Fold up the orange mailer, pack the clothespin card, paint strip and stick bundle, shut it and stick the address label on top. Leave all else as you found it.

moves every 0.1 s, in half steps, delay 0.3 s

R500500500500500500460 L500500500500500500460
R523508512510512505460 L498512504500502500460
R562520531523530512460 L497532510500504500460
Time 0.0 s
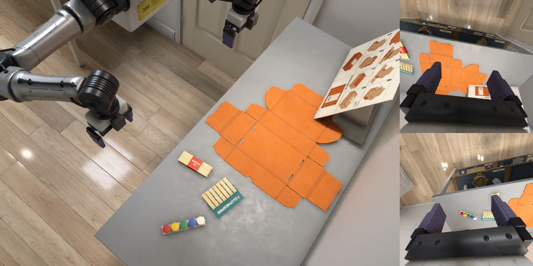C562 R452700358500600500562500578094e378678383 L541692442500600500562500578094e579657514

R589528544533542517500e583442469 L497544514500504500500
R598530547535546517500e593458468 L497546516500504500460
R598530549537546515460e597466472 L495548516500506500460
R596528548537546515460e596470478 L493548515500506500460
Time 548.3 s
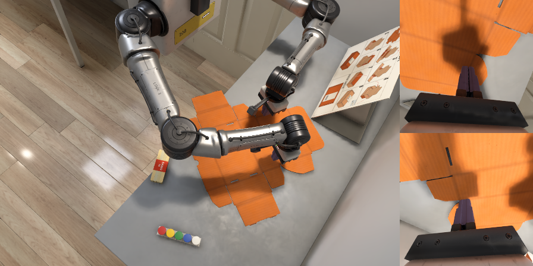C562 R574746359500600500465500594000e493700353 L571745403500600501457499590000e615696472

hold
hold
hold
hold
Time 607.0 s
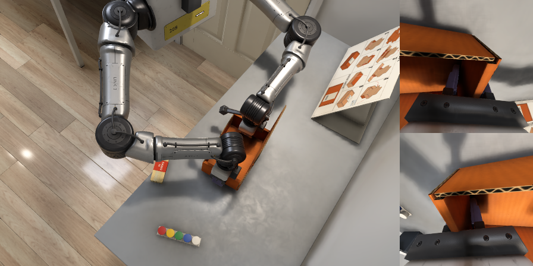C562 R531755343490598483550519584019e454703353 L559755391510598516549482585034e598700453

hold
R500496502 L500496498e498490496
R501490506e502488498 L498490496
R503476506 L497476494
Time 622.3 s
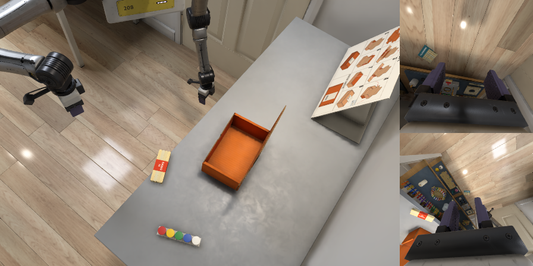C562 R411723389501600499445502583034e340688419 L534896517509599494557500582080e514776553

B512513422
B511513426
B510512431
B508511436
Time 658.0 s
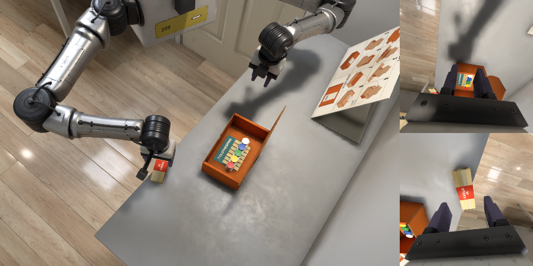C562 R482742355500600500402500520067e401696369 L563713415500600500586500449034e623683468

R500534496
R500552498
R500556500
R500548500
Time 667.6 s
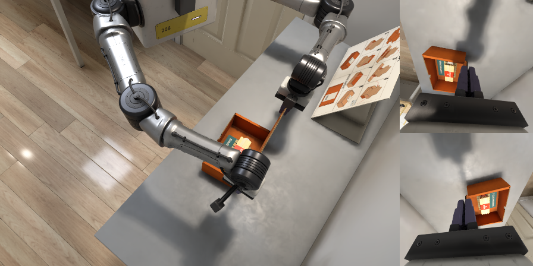C562 R540719325502599511419495559002e472684366 L580719390491599493586504450002e621685465

R489498509498534502500 L486500505500466500500
R489498511498534500500 L484500505500466500500
R489500511500534500500e477498492 L484498503502464500500
R491500511500534502500e476496496 L484498501502464500500
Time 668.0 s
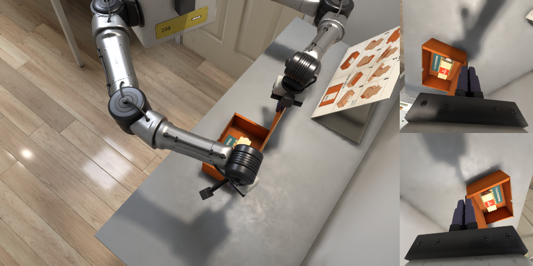C562 R537719328505599509436496576002e465685364 L577719392494600492596504473002e621684465

R493498511500536502500 L484500501500466500500
R493500513500536502500 L484502501500466500500
R493500515498534500500 L484498499502464500500
R495500514498534500500 L484498497502464498500
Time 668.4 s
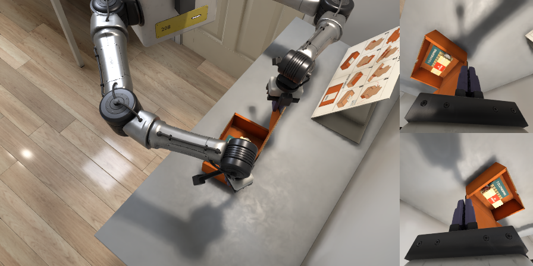C562 R536718330506600507455497589002e460685363 L574718392496600492600504499002e620683464

R495498514500534500500 L484498495500466498500
R497498514500534502500 L486500495500466500500
R499500514500534502500 L487500493502466500500
R499500514500534502500 L487498493502464500500
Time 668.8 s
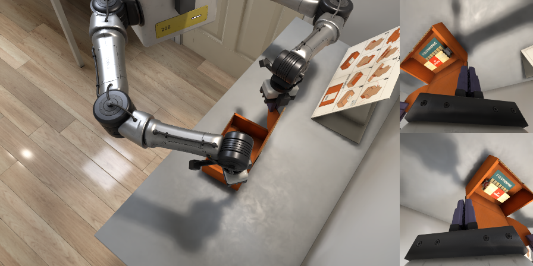C562 R534718333507600504479497598002e456686362 L570718392499600492597503524002e619683461

R499498514498534500500 L485498493500464500500
R501500516498534500500e492494499 L487500491500466500500
R503500514500534500500 L487500491502466500500e487488485
R505498514500532502500 L487498489502466500500e487486485
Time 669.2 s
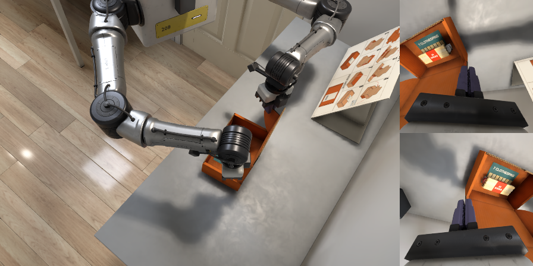C562 R534718337507600502504498600002e455686361 L567718391501600493588502548002e616682458

R505498514500532500500 L489500489502466500500e487492485
R505500514498532500500 L489500489500466498500e487498485
R507500515498534500500 L489500487500466498500
R507500515500534500500 L491500485500466500500
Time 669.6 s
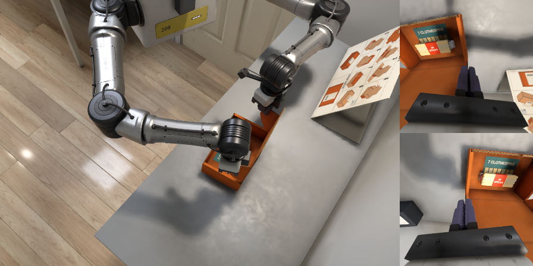C562 R535718340507600499528499596002e454685361 L564718389503600495573501568002e614680454

R507502513498530498500 L491500487500468498500
R497506512493518489500 L488506497493480489500
R485512513488506477500 L481512506486492479500
R477518512484502473500 L477518512484498473500
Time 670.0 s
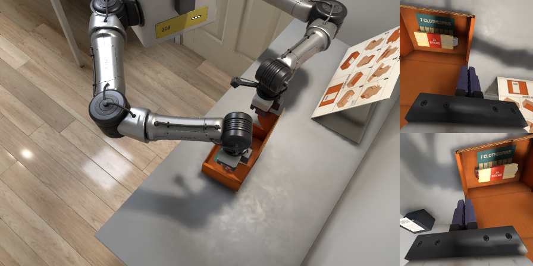C562 R536718343506600497551500586002e454685361 L562718386505600496553500585002e611680451

R479520512484500471500 L477518512484500471500
R481520510484500471500 L481520510482500470500
R483520511484500473500 L483522511482500472500
R483522509484500473500 L485524511482500472500
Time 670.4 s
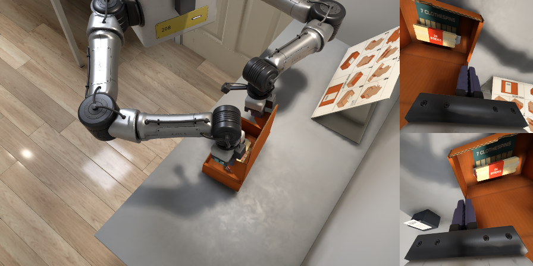C562 R534721346519597488558499582002e445689360 L558721387519598489545501589002e608679448

R485524509484500473500 L485524509484500473500e476492478
R485526507484500473500 L485526509484500473500e468476475
R487524507486500475500 L487524507484500475516e464470475
R494516505491500485500 L494516505489500483500e477482484
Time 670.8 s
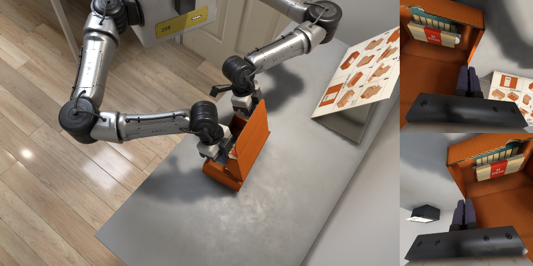C562 R530725348539589476557497582002e431695361 L555725389539589477546503589002e604677445

L498506502
hold
R502500500500500500500
hold
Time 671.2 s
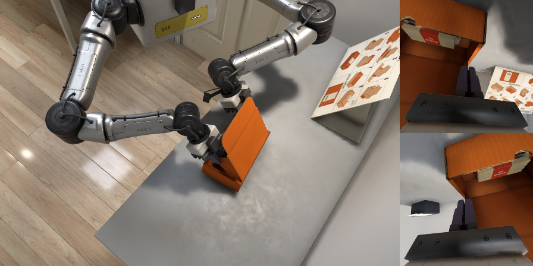C562 R527730349554578467556496583002e421701363 L552730390554578468547504588007e598673440

hold
hold
L489480507e492478499
L481462516e484446501
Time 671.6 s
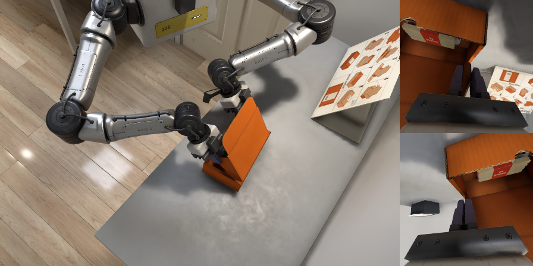C562 R528729349553578467556496582002e422701363 L552730390554578468546504588018e598673440

L492458525504508500500e499444514
L511466531508516501482e527462532
L531478535514528503500e550478550
R500502500500500498500 L541488534520540506500
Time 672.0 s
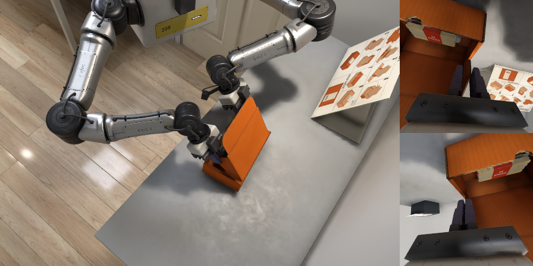C562 R528730349553578467556496583002e422701363 L550726392554578468547504588018e596668440

R498506500497500494500 L546492530524546506500
R498510502493500489500 L546490522524548506500
R496512502493498487500 L545484508522548506500
R496514502493498489500 L545478494522548504500
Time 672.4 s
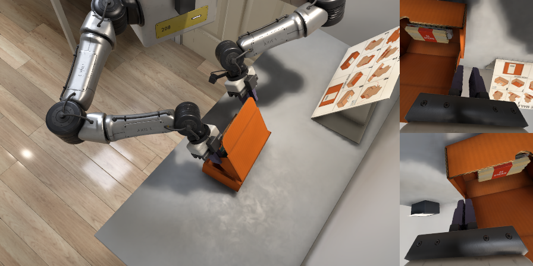C562 R528730349553578467556496583002e422701363 L556720399546582465563497577011e605662450

R496514502493498489500 L540474479522548504500
R496512502493500489500 L531474469524548506500e512492523
R498508502497500494500 L512480459524548506500
L496486451522548504500
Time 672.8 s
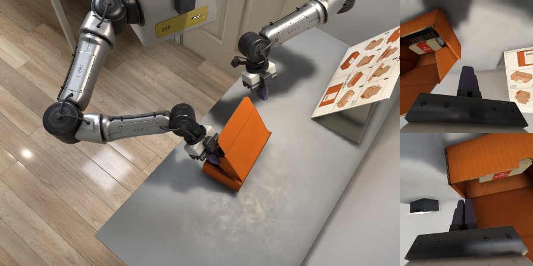C562 R527732350560571463555497583002e418705365 L565717401530589466587489549000e616662464

L480494450522548504500
L470500453524548506500
L466504455522548506500
L466504455522548504500
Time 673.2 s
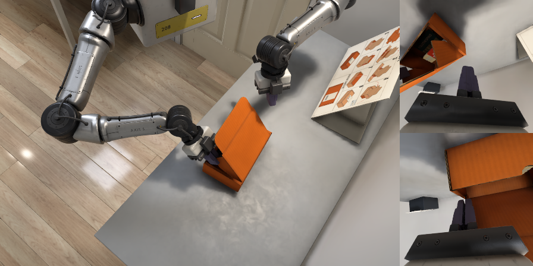C562 R526733350563567461555497583002e416707366 L569713392516595474598488514000e617661464

L466506457522548504500
L466508457522546506500
L469518465518538506500e458516454
L472526477510526503500
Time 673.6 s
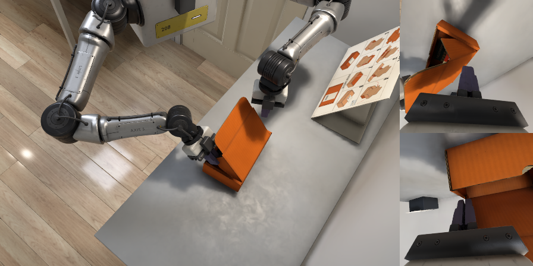C562 R526733350563567461555497583002e416707366 L562713382505599487597492477000e609664453

L474530496504514500500
R500502500500500498516 L477526508
L485514509
hold
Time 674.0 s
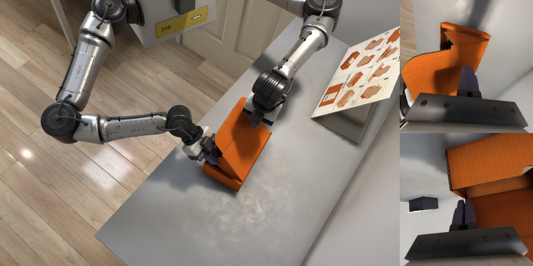C562 R526733350563567461555497584002e416707366 L555716375500600499587500450000e600668443

hold
hold
hold
R496494504502500502500
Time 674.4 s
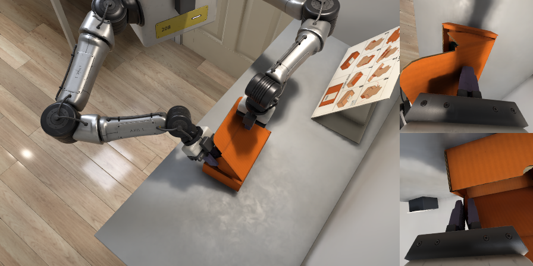C562 R526734350564566461555497584014e415707366 L552719376500600500586500448000e600669442

R479470514505500508500
R458444516507500513500
R447446485508498519500 L500502500
R446464451510494523500e472448502
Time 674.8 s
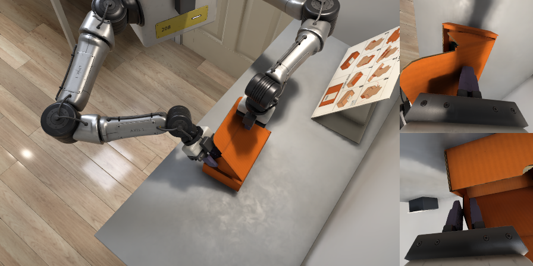C562 R526733350563567461555496584018e415707366 L552719376500600500586500448000e600669442

R448472433510494525500
R451468436510494523482 L498506502
R472456472507496515500 L487520509
R493442507 L475538516
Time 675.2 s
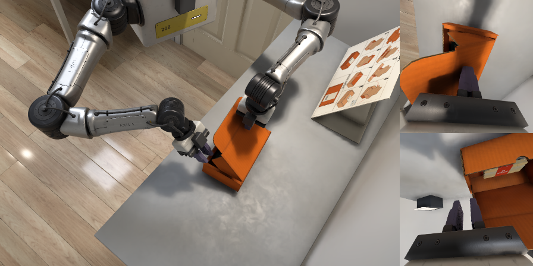C562 R516723347555577467554498584018e410697366 L552719376500600500586500448000e600669442

R506436527 L470550520
R511438531 L475552516
R516446542 L485534511
R520456550 L500508502
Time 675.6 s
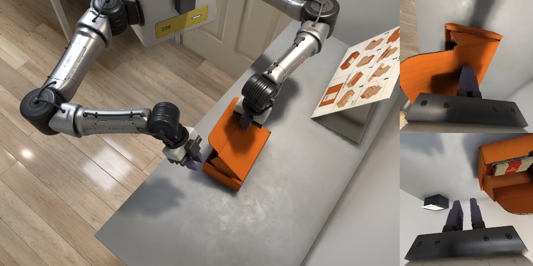C562 R510714341547584472551500586018e409691366 L549723377500600500586500448000e600671442

R525470558498500498500 L521470488
R529486563498500496500e525486494 L543446472e499470506
R531494563497500494500e525488494 L554456452
R533498561495500492500 L556488437
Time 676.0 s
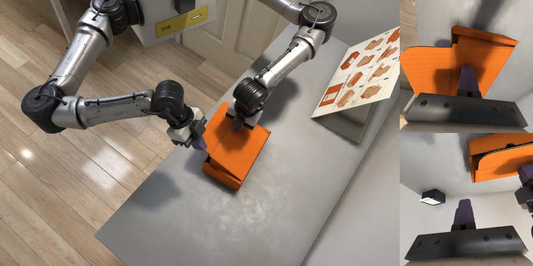C562 R513702349547584472552500586000e413686364 L546730380500600500586500448000e599674441

R533502563495500490500 L548522430
R535504563495500490500 L542544431
R537504561493500489500 L538562437
R535506555495500490500 L531574446
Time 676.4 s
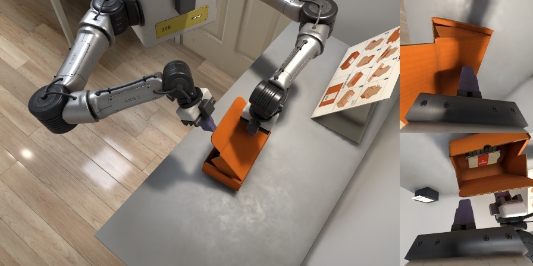C562 R520700362550581469552500586000e419683363 L556722370500600500586500449000e598672440

R523506534 L517586467e474550480
R509502513498498498500 L505588488e487544489
L498560498
hold
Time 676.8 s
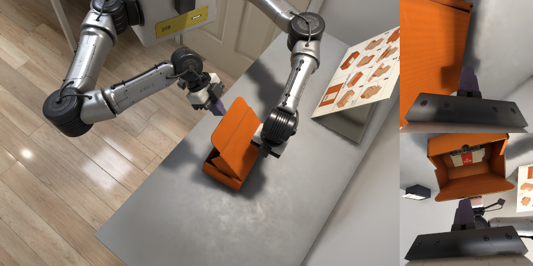C562 R528701375556575466552500585000e428685361 L564734357499600500586501449000e590681434

hold
hold
hold
R504512496 L498504502
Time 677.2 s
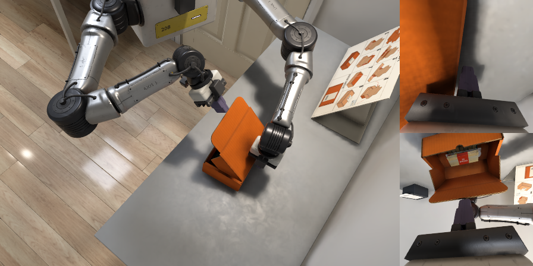C562 R529701377557574465551500586000e429685361 L564746355500600500586500448000e588688432

R508522495500502500500 L498506502
R512526495 L498506502
R510524495 L498504502500502500500
R502528498 L496504502
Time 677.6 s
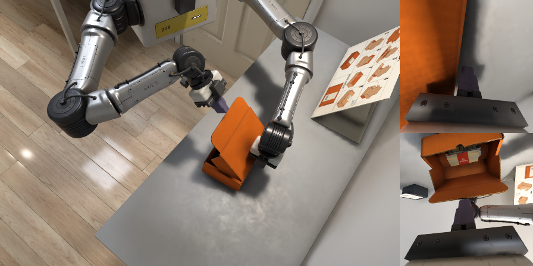C562 R529702376557574465551500586000e429685361 L564746355500600500586500448000e588688432

R492530503 L498504500
R487534507 L498506502
R487538507e490514503
R492540505502500502500
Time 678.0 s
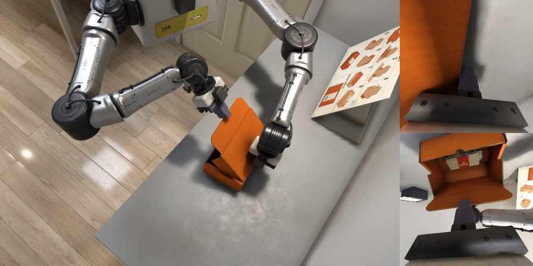C562 R531707376557574465552500585000e430689361 L564747355500600500585500448000e588688432

R494540503504500504500
R496542502 L494506503
R500544498502502504500
R506544497503502506500 L492508505
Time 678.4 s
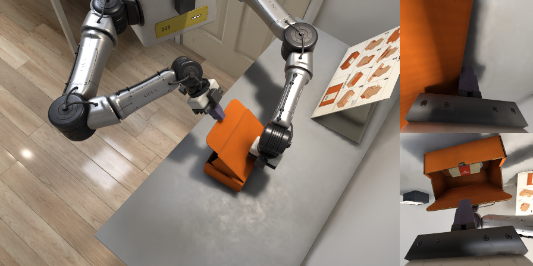C562 R527713378557574465552500586000e427691361 L565748355500600499585500448000e589688433

R511544493505500506500
R513542493505500506500 L492510505
R513538493503500508500 L494508503
R511534493503500508500 L496508502
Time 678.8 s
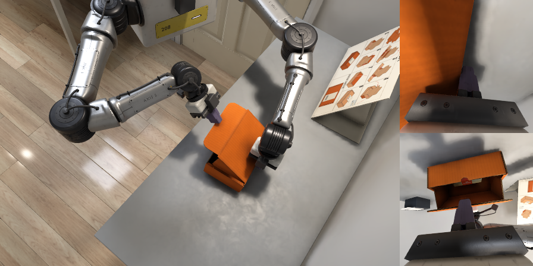C562 R526721378554577467552500585000e427695361 L565748355500600499586500448000e588688432

R511528493505500508500 L496510502
R508524495505500508500
R511524493505502508500 L496510502
R509522493505502508500 L496510502
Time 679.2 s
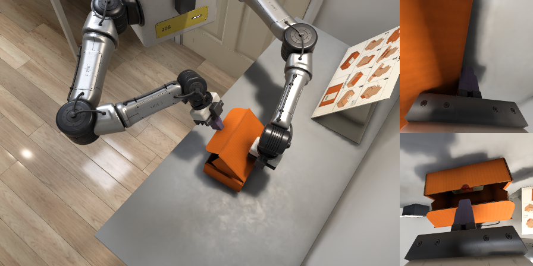C562 R529729377550581470552500586000e430699362 L564749355500600500585500448000e588689432

R509520493503500506500 L496510502
R508518495502500504500e512498499 L496510502
R508516495 L496512502
R504516496 L496514502
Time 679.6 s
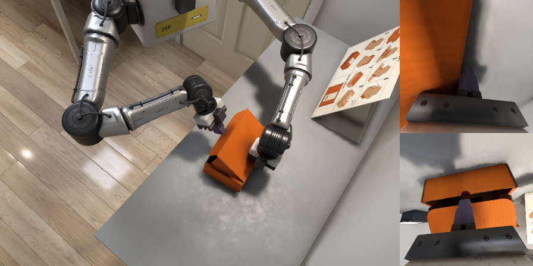C562 R530733376545585473552500585000e433700361 L564750355499600500585501448000e588690432

R498516500 L496516502
R498512502 L496520504500500498500
R498504500 L496524504
R492494495 L496526504
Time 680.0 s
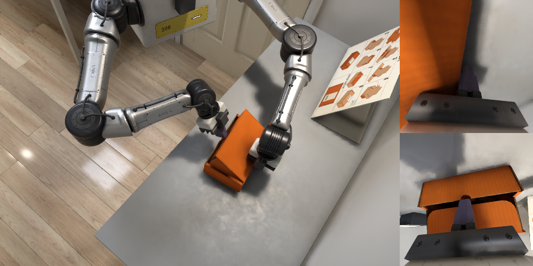C562 R532737375543586474552500585000e434700361 L564750355499600500585501448000e588690432

R483486488 L496530504
R477484486 L496530504
R479484486 L496528504
R479484486 L498526504
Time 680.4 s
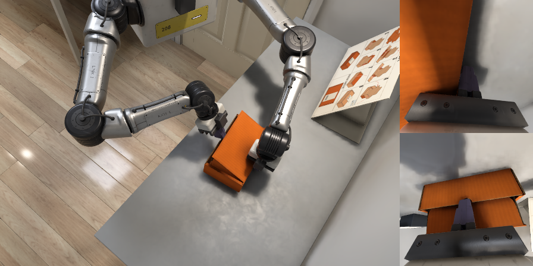C562 R531738375543586474552500585000e433701362 L564752355499600500585501448000e588691432

R477484488 L498524504
hold
R494498499
hold
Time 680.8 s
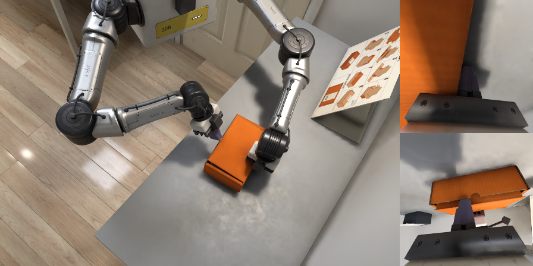C562 R526734371543586474552500585000e428699362 L564755355499600500585501448000e587693432

hold
hold
hold
hold
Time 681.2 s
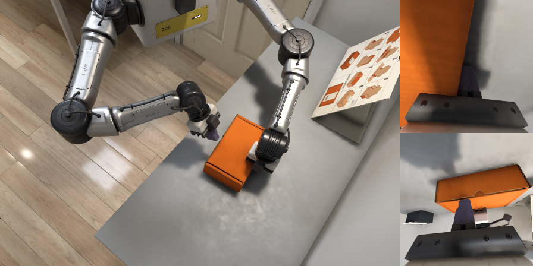C562 R524733370543586474552500585000e425698362 L564756355499600500585501448000e587694432

hold
R475498464488486503540 L500472502
R450496425475474506540 L502430500e508452503
R438492406471470508540 L502400498
R442492405471468508540e428476518 L499400506500502498528
R446492407471468506538 L489414533500506500500
R444494409469470505500 L475434560500508500500
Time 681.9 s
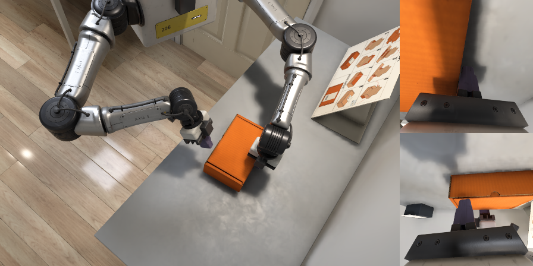C562 R518733361544584469541511590003e419697363 L564746355500600500585500448000e588689432

R441494411469470507500 L465458581502508500500
R442494409471468508500 L458476589502510500500e547472540
R444492407471468508500 L456486593500510500500e543474540
R444492409469470507500 L454488592500508502500e535476535
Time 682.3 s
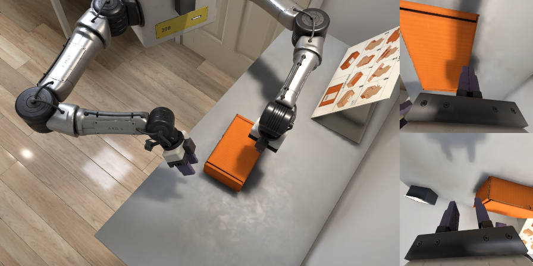C562 R505731341548579462519533593039e404693368 L561729364500600500583500444004e594678437

R443492411469470505500 L456490593502508502500
R444492409469468505500 L456488593502510500500
R444494409469468507500 L454488592502510500500
R444492409469470507500 L456490587502508500500e514486519
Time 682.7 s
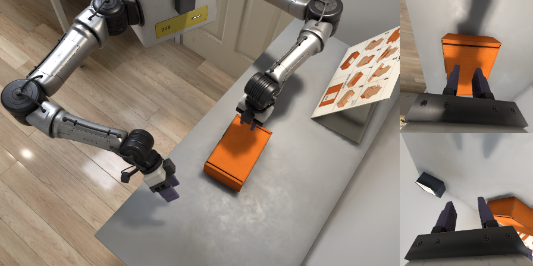C562 R493729321553573457495553585045e394691372 L552726384500600499579499439028e604672445

R446492409469470507500 L473494556e509488513
R446492409469468507500 Le502494504
R446492409469468507500 L498500502502500502500
R444492409469468507500
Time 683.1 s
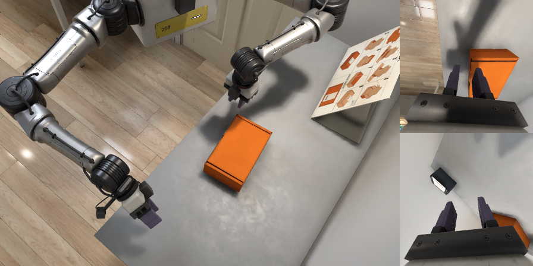C562 R481728302560567455474569568045e390692374 L543723402501600499575499434028e608669451

R443494411469468507500 L500502500
R449494417471470506500
R470496449482482504500
R491500483
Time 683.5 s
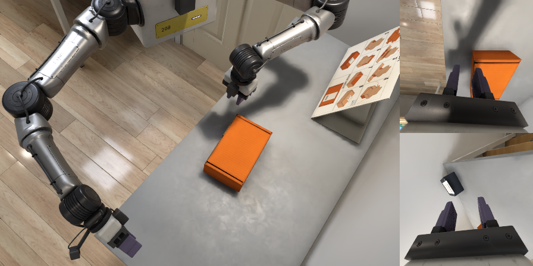C562 R468726282567560456457579544045e394695373 L543723403500600500575500434028e609668451

R500502500
hold
B500500501
B506503511
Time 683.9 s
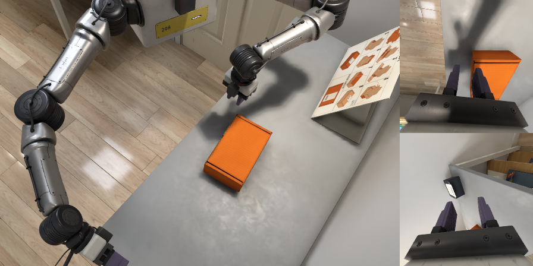C562 R463725273570557458451582530045e401698369 L543723403500600500575500434028e609668451

B517507529
B528510545
B533512552
B530510547
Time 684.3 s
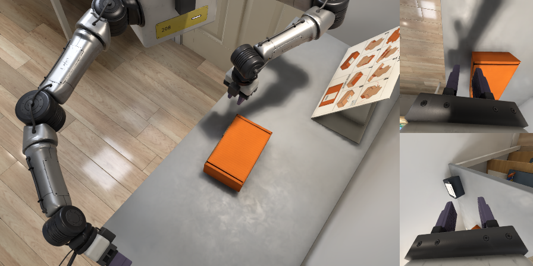C562 R467725272571558459450582529045e403698368 L545724404499600500577501436028e610668452

B521505532
hold
hold
hold
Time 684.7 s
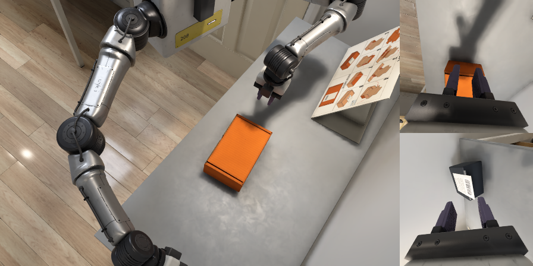C562 R512725263576557470447582521045e432698350 L570723404500600500585500447028e625668462

hold
hold
hold
hold
